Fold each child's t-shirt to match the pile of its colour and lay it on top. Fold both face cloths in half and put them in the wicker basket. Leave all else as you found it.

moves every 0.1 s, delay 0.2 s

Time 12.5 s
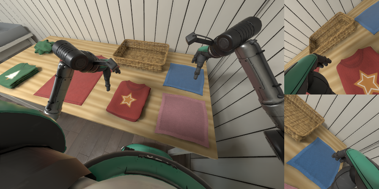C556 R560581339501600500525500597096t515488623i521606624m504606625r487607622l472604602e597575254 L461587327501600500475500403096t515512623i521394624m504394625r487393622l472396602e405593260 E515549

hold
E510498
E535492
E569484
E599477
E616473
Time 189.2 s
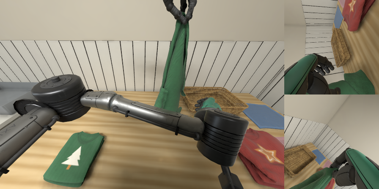C535 R530498346536593508591463519000t505554617i518548623m504561628r488549621l473551609e531489269 L546570311482562577404507472048t515484624i521422625m504422625r487422622l473419609e452539296 E500529

L503492511512499505500m500499500
L503492512512499506500i500499500m500499500l500499500
L502492513513500506500i500499500m500499500e507502499
L502492513513500505500t501501500i500499500m500499500r500499500l500499500e505510500
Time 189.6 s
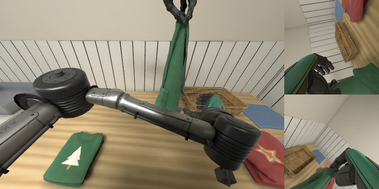C535 R530498346536593508591463519000t505554617i518548623m504561628r488549621l473551609e531489269 L548566316476545586404504471050t514486624i521421625m504421625r487420622l472418609e456535295 E500529

L502494512512499505500m500499500e505512500
L502494511512499506500t500502500i500498500m500498500r500498500l500499500e506511499
L501496509513499506500m500499500e506511499
L501497506512499505500e503511500
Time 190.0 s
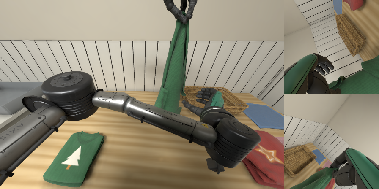C535 R530497346536593508591463519000t505554617i518548623m504561628r488549621l473551609e531489269 L548562322472526592404501471052t515487624i521420625m504419625r487419622l473417609e458539295 E500529

L501498503507500503500e502507500
hold
hold
hold
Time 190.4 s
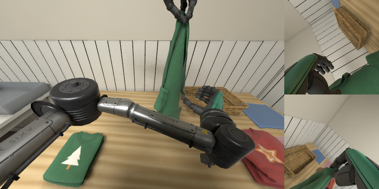C535 R530497346536593508591463519000t505554617i518548623m504561628r488549621l473551609e531489269 L549561324471514594405500470054t515488624i521418625m504419625r487418622l473416609e459542295 E500529

hold
L500501503t500499500i500501500r500501500e499505500
L499502507r500502500l500501500e498509500
L499503509t500494500i500503500m500502500e495510501
L499504510t500498500i500502500l500502500e497511500
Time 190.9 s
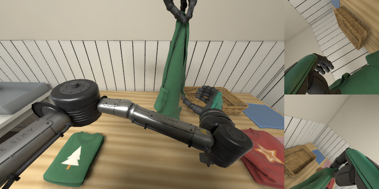C535 R530497346536593508591463519000t505554617i518548623m504561628r488549621l473551609e531489269 L548562325471514594405500470054t515487624i521419625m504419625r487419622l473417609e459544295 E500529

L499504511t500496500i500502500e496511500
L498503512t500500501r500501500e496510500
L498503512t500501500e495510500
L498502513t500501500m500501500e495509500
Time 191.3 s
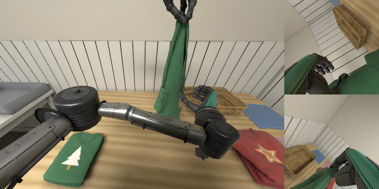C535 R530498346536593508591463519000t505554617i518548623m504561628r488549621l473551609e531489269 L548563330470515594405500470048t515484624i521421625m504421625r487420622l473418609e457548295 E500529

L497502513
L497502513t500499500r500501500l500501500
L496501514t500499500
L497501513r500502500l500502500
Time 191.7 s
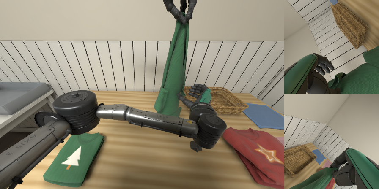C535 R530498346536593508591463519000t505554617i518548623m504561628r488549621l473551609e531489269 L547564336470515594405500470048t515485624i521421625m504421625r487421622l473419609e455551295 E500529

L497501510i500501500m500501500r500501500l500501500
L498500508
L499500505
hold
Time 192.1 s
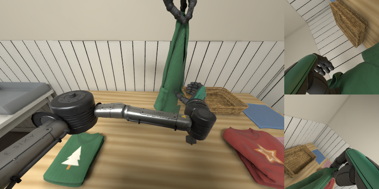C535 R530498346536593508591463519000t505554617i518548623m504561628r488549621l473551609e531489269 L546565341471514594405500470047t515484624i521422625m504422625r487422622l473420609e453551296 E500529

hold
hold
hold
hold
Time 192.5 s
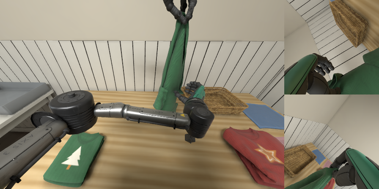C535 R530498346536593508591463519000t505554617i518548623m504561628r488549621l473551609e531489269 L546565341471514594405500470047t515484624i521422625m504422625r487422622l473420609e453551296 E500529

hold
hold
hold
hold
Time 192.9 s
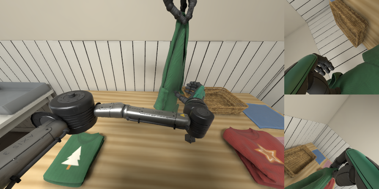C535 R530498346536593508591463519000t505554617i518548623m504561628r488549621l473551609e531489269 L546565341471514594405500470047t515484624i521422625m504422625r487422622l473420609e453551296 E500529

hold
hold
hold
L500500496500498500500i500501500m500501500r500501500
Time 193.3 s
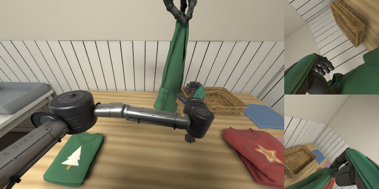C535 R530498346536593508591463519000t505554617i518548623m504561628r488549621l473551609e531489269 L546565341471514594405500470047t515484624i521422625m504422625r487422622l473420609e453551296 E500529

L501500492500496500500t500498500i500502500m500502500l500501500
L502500489500496500500t500496500i500502500m500501500r500506500l500506500
L503501488500496500500t500498500i500502500m500502500r500502500l500502500
L503501490500496500500t500497500i500502500r500505500l500505500
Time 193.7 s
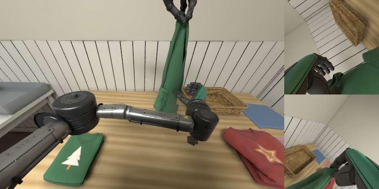C535 R530498346536593508591463519000t505554617i518548623m504561628r488549621l473551609e531489269 L546565338467515593406500466044t515482624i521424625m504424625r487424622l473422609e455552295 E500529

L502501493500496500500t500493499i500504499m500503499r500504500l500504500e510506497
L502501497500496500500t500498500i500501500m500501500r500502500l500502500e509507497
L503501500500496500500t500495500i500503500m500502500r500503500l499503500
L503501503500496500500t500501500i500500501m500500501r500500499l499500500
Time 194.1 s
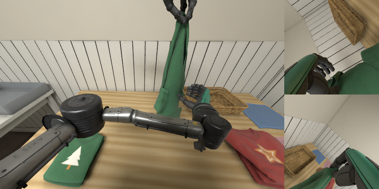C535 R530498346536593508591463519000t505554617i518548623m504561628r488549621l473551609e531489269 L547566335461515591408500461036t515477624i521427625m504426625r487429622l473427609e460554294 E500529

L503501504500495500500i500502500m500502500r500499500l500499500
L503500504500495500500r500498500
L503500504500496500500m500502500r500499500
L502500505t500496500i500502500m500501500r500505500l500505500
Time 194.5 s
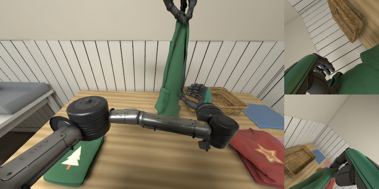C535 R530497346536593508591463519000t505554617i518548623m504561628r488549621l473551609e531489269 L548566337455515588411500454035t515478624i521428625m504428625r487428622l473426609e464554293 E500529

L501500506t500499500i500501500m500501500r500501500l500501500
L501500506t500497500i500502500r500505500l500505500
L501500505t500501500i500501500r500499500l500499500
L501500505i500499500m500501500r500498500l500498500
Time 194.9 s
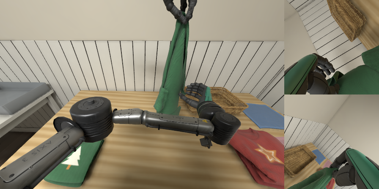C535 R530497346536593508591463519000t505554617i518548623m504561628r488549621l473551609e531489269 L549566339453515587412500453032t515476624i521430625m504429625r487431622l473429609e466554292 E500529

L501500505t500501500i499500500r500498500l500499500
L501500505i500499500r500499500l500499500
L500500504i500501500
hold
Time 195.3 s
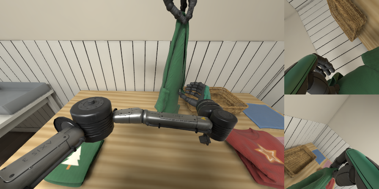C535 R530497346536593508591463519000t505554617i518548623m504561628r488549621l473551609e531489269 L549566342453515587412500453032t515476624i521430625m504430625r487430622l473428609e466554292 E500529

hold
hold
Li500499500
hold
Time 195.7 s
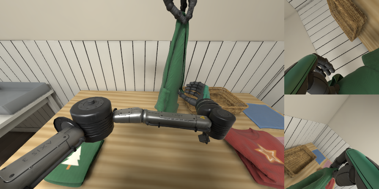C535 R530497346536593508591463519000t505554617i518548623m504561628r488549621l473551609e531489269 L549566342453515587412500453032t515476624i521430625m504430625r487430622l473428609e466554292 E500529

L500499500
hold
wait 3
L502500500500498500500
L504500500500497500500
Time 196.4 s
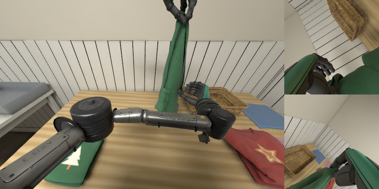C535 R530497346536593508591463519000t505554617i518548623m504561628r488549621l473551609e531489269 L549566342453515587412500453032t515476624i521430625m504430625r487430622l473428609e466554292 E500529

L506500500500497500500
L507499500500497500500
L506499501501497500500
L506499501501498500500
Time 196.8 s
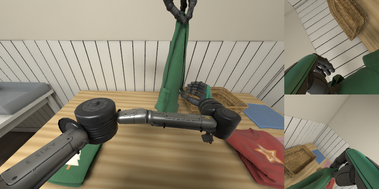C535 R530497346536593508591463519000t505554617i518548623m504561628r488549621l473551609e531489269 L551566342449515585414500449032t515476624i521430625m504430625r487430622l473428609e470554291 E500529

L505500501500497500500
L504500500
L502500500500499500500
hold
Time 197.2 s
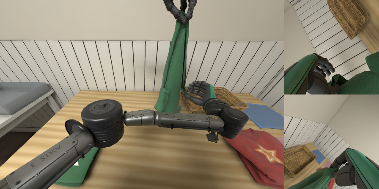C535 R530497346536593508591463519000t505554617i518548623m504561628r488549621l473551609e531489269 L553566343446514583416500445032t515476624i521430625m504430625r487430622l473428609e475554289 E500529

hold
L499499499
hold
hold
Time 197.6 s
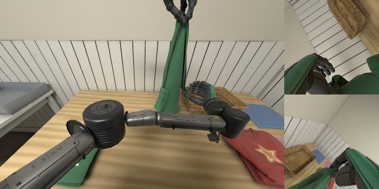C535 R530497346536593508591463519000t505554617i518548623m504561628r488549621l473551609e531489269 L553566343446514583416500445032t515476624i521430625m504430625r487430622l473428609e475554289 E500529

hold
hold
L500500500
hold
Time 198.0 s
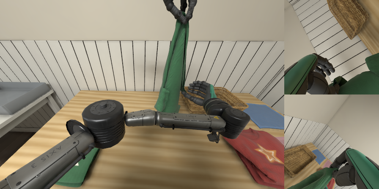C535 R530497346536593508591463519000t505554617i518548623m504561628r488549621l473551609e531489269 L553566343446514583416500445032t515476624i521430625m504430625r487430622l473428609e475554289 E500529

hold
hold
hold
hold
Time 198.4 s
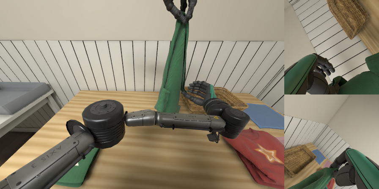C535 R530497346536593508591463519000t505554617i518548623m504561628r488549621l473551609e531489269 L553566343446514583416500445032t515476624i521430625m504430625r487430622l473428609e475554289 E500529

hold
hold
hold
hold
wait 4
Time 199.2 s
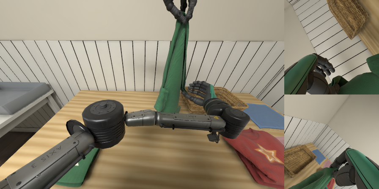C535 R530497346536593508591463519000t505554617i518548623m504561628r488549621l473551609e531489269 L553566343446514583416500445032t515476624i521430625m504430625r487430622l473428609e475554289 E500529

L499499502i500501500m500501500
L498499503500501500500t500498500r500504500l500504500
L498499504t500492499i500504499m500502499r500505500l500505500
L498499504500502500500t500500501i500501500m500501500r500502500l500502500
L498499504t500497500i500503500m500502500r500503500l500503500
L498499504500501500500t500502501i500500501m500501501r500498500l500498500
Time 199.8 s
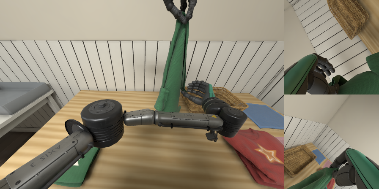C535 R530497346536593508591463519000t505554617i518548623m504561628r488549621l473551609e531489269 L553566344447514583416500446026t515472624i521432625m504431625r487434622l473432609e473554289 E500529

L498500502500501500500
L499500500i500499500
hold
Lt500498500i500502500m500501500r500503500l499502500
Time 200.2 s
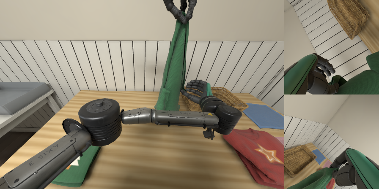C535 R530497346536593508591463519000t505554617i518548623m504561628r488549621l473551609e531489269 L552566345448514584415500448027t515474625i521432626m504432626r487432622l473430609e472554290 E500529

Lm500502500r500502500
Lt500496500i500503500m500504500r500503500l500502500
Lt500496499m500502499r500506500l500506500
L499500500t501491498i500505499m500503499r500506500l500507500
Lt500499500i500502500m500501500r500503500l500504500
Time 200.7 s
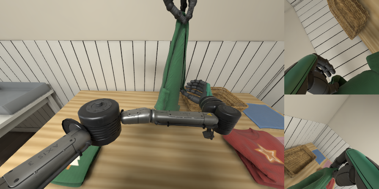C535 R530497346536593508591463519000t505554617i518548623m504561628r488549621l473551609e531489269 L552566345448514584415500448020t515470625i521435626m504436626r487436622l472433609e472554290 E500529

Lt500492498i500504499m500503500r500503500l500503500
L499499499t501485495i500508497m500505498l500502500
Lt502476490i499513495m500508497r500503500l500503500
Lt502480491i499512496
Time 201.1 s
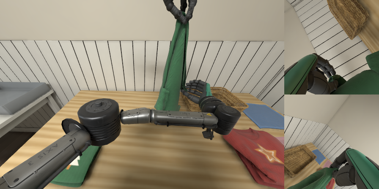C535 R530497346536593508591463519000t505554617i518548623m504561628r488549621l473551609e531489269 L552566345448514585415500448006t516461622i521441624m504439625r487441622l472439609e471554290 E500529

L499500500t503481491i499511496m500505498
Lt503479489i500514495m500504498r500501500l500501500
L499500500t503479489m500505499r500502500l500502500
Lt503478489i500516494
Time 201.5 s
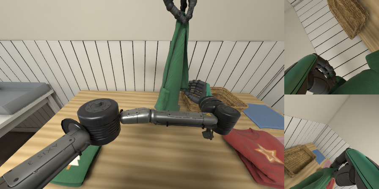C535 R530497346536593508591463519000t505554617i518548623m504561628r488549621l473551609e531489269 L551566345448514584415500448000t516455621i520442624m504444622r487443622l472441609e471554290 E500529

Lm501505499r500502500l500502500
Lt503478488i498517493m501505498r500502500l500502500
Lt503478488i498518493r500502500l500502500
Lm500505498r500502500
Li499519493l500501500
Lt503477488m500506498l500501500
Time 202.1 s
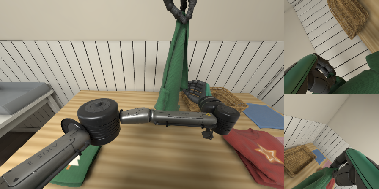C535 R530497346536593508591463519000t505554617i518548623m504561628r488549621l473551609e531489269 L551566345448514584415500448000t517454621i522441625m504446623r487447622l473445609e471554290 E500529

Lr500501500
Lt503476487i497519492l500501500
Lm501506497r500501500l500501500
Lt503476487i498520492l500501500
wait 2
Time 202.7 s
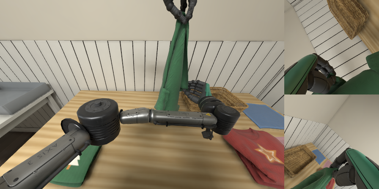C535 R530497346536593508591463519000t505554617i518548623m504561628r488549621l473551609e531489269 L551566345448514584415500448000t515454621i519441625m504447623r487448622l473446609e471554290 E500529

R499500501502500502500 L497498497498505500500r500501500
R499500502504499505500 L495497493496510500500
R498500502505499507500e512494498 L494496490495512499500e473496510
R497500502505499507500 L495496489495512499500
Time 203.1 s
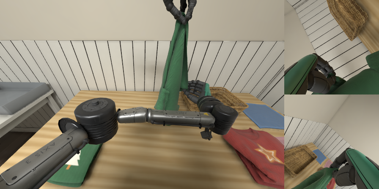C535 R529498347533594511592466519000t505554617i518548623m504561628r488549621l473551609e532488268 L550566344455517588411499454000t515454621i519441625m504447623r487449622l473446609e466554292 E500529

R498501503505500506500 L495496488495512499500t504476487
R498501504505500506500e511499501 L494496487496512499500
R497501504505499507500e512498502 L493496486496512499500
R497502505505499507500e511498501 L492495485495512499500l500501500
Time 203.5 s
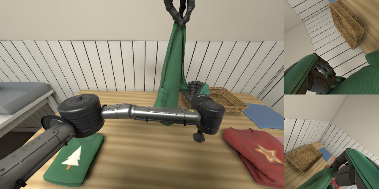C535 R528498349524595518595473517000t505554618i518548623m504561628r488549621l473551609e537486269 L549564339472523593404498472000t515454621i519441626m504447623r487449622l473446609e455553295 E500529

R496502505505499506500e509499501 L492494484495512500500t504476487
R496501505505500506500e508500502 L492494484495512500500i501521491
R496502505505500507500e510500502 L491494485495512499500
R496502505505499507500e510499502 L491494486495512499500
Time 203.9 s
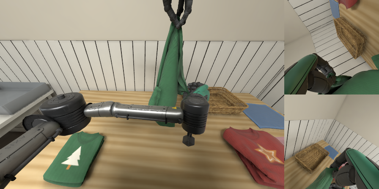C535 R526499352514596526597481517000t505554618i518548623m504561628r488549621l473551609e541486269 L546562332490530595401497490000t516454621i520440626m504447624r487449622l473447609e444553296 E500529

R496502505505499506500e510500502 L491494486495512499500
R495501505505499506500e509501502 L490494486495512499500t502476487i498522491
R495501505505499507500e509501502 L489493487495512499500
R495501505505500506500e508501502 L489493489496512500500
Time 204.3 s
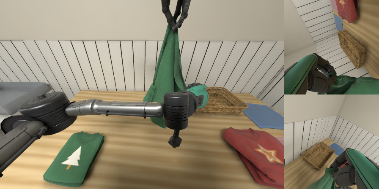C535 R524500354505594533598489517000t505554618i518548623m504561628r488549621l473551609e545486270 L542560326508537593400499509000t517453621i521440626m504447624r487449622l473447609e432552295 E500529

R494501505506499506500 L487492490496512501500
R493501505506499507500 L485491490496512501500
R491502504506499508500 L483490490496512502500r500501500
R489501505506498508500 L480489490496511502500
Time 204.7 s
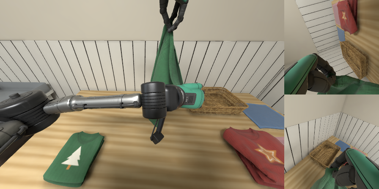C535 R521501357496591541598497518000t505554618i518548622m504561628r488549621l473551609e549486271 L537557321524543587404499527000t516453621i519440626m504447623r487449622l473447609e420549293 E500529

R487501505505498507500 L477488490496511502500
R487501505505499507500 L474488490496511502500
R485502505506499507500 L472487490496512502500m500507497
R485502505506499507500 L471486491496512503500
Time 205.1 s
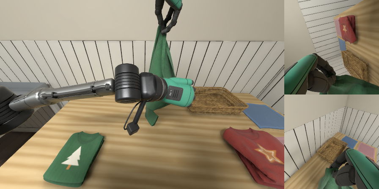C535 R515502360485586548598506520000t505554618i518548622m504561628r488549621l473551609e550486271 L528553316537548580410498543000t516453621i519440626m504447624r487450622l473447609e407543287 E500529

R485501505506499507500e503504505 L470486492496511503500
R484501505506498508500 L470485492496511502500t503476487l500501500
R484501505506498507500 L469485493496512502500i501524491
R483501505506499507500 L469485493496512503500
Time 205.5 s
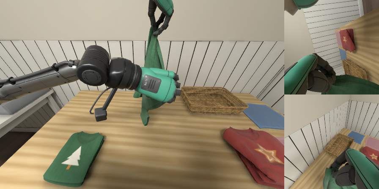C535 R508502362475579555596515523000t505554618i518548622m504561628r488549621l473551609e552487272 L516546312548553570418498558000t516452621i519439626m503447624r487450622l473447609e395541279 E500529

R482501504506499507500 L470485494496512503500
R483501503506498507500 L471485495496511503500i502524490m502507497r500501500
R485501502506498507500 L472486495496512503500e493499492
R486501502505499507500 L473486496496511503500t502476486l500501500
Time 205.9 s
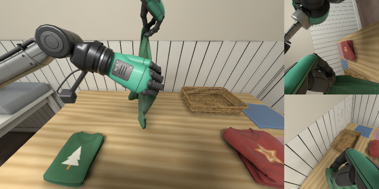C535 R500503365466571561594522526000t505554618i518547622m504560628r488549621l473551609e552488273 L503540309557558558430499571000t517452621i520440627m504448624r487450622l473448609e389543273 E500529

R485501501504499506500 L474485497497507502500t500476486i491521491m500506497
R484501501503498505500 L475485496499503501500
R484501501502498505500 L475484496500501500500i493521491
R483501501501499505500 L475482496i501525490
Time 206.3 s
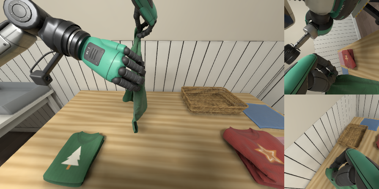C535 R493503366459564565591528530000t505554618i518547622m504560628r488549621l473551609e551488274 L492533306562561549438500579000t515451621i519439627m504448624r487451622l473449609e385542269 E500529

R483501501501499504500 L474481497500501500500
R483500501502499504500 L474481497
R482501501502499504500e490501499 L474481497501501499500e492494488
R483501501502499504500 L474480497
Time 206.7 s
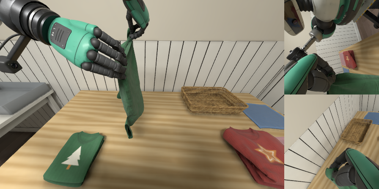C535 R486503366454560566589534532000t505554618i518547622m504560628r488549621l473551609e548490275 L481525305563561548439500579000t517450621i518438627m504449624r487451622l473449609e382541264 E500529

R483500500502499504500 L475480497500501500500
R483500501502499504500e494509508 L476480497500501500500
R484501502502499504500e496511510 L477481497
R485502502502499505500e496510509 L478481498501501500500
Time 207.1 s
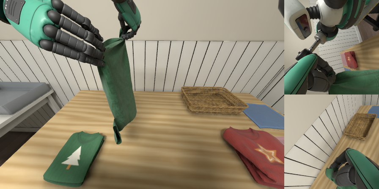C535 R478504367449555566586538534000t505554618i518547622m504560628r488549621l473551609e544491276 L469517304564560548440500580000t517450621i518438627m504449624r487451622l473449609e379539260 E500529

R486500501502498505500e496507506 L479482498
R486500500502498504500e496507505 L480484498500501499500
R488500500502499504500e496506505 L482485497
R489501500502499504500e498506504 L484486498
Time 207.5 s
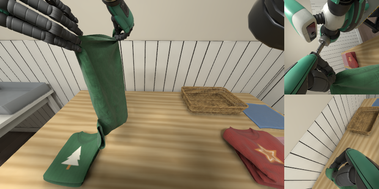C535 R471504367444550566583542537000t505554618i518547622m504560628r488548621l473551609e542495279 L460509303566559548441500581000t517451621i518438627m504449624r487451622l473449609e378537258 E500529

R491501500502499504500e500506505 L487488498501501500500
R493501501502499504500 L490491498
R496499501 L494494499
L498498499500500500500
